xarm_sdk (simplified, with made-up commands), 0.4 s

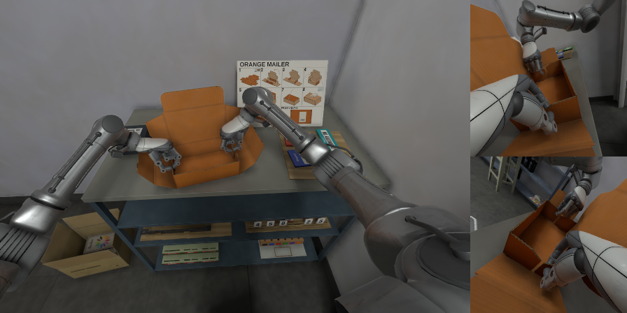R 695 -207 878, 0 0 -100, 7 100 0, 0, tips 19 43 121, 20 57 123, 7 49 67, -11 47 60. L 667 27 886, -23 -23 -95, -19 96 -19, 0, tips 18 -43 122, 19 -57 124, 7 -48 68, -11 -45 60. Base. Head -19 44. Camera 132 -27 1410, 68 -23 -69, -32 -95 0
right.set_servo_cartesian([695.0, -207.5, 877.6, 179.8, 0.1, 175.8])
right.set_gripper_position(0)
right.move_thumb(18.6, 43.4, 121.3)
right.move_index(19.8, 57.2, 123.0)
right.move_middle(7.3, 48.6, 67.5)
right.move_ring(-10.8, 47.1, 60.1)
left.set_servo_cartesian([666.6, 27.4, 885.7, -168.7, -15.4, -171.7])
left.set_gripper_position(0)
left.move_thumb(18.4, -42.7, 121.9)
left.move_index(19.4, -57.5, 123.5)
left.move_middle(7.3, -48.2, 68.3)
left.move_ring(-11.2, -45.1, 60.3)
base.move(0.0, 0.0, 0.0)
head.move(-18.9, 43.5)

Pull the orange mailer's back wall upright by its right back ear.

right.set_servo_cartesian([694.8, -209.0, 880.9, 179.8, -0.2, 175.9])
right.move_thumb(17.6, 54.3, 117.2)
right.move_index(21.1, 47.0, 118.1)
right.move_middle(7.3, 47.9, 68.3)
right.move_ring(-10.8, 46.5, 60.4)
left.set_servo_cartesian([667.3, 30.2, 875.0, -168.9, -15.7, -171.5])
left.move_thumb(19.3, -54.5, 117.0)
left.move_index(21.4, -46.3, 117.2)
left.move_middle(7.3, -48.4, 68.0)
left.move_ring(-11.1, -47.0, 59.9)
head.move(-18.8, 43.5)
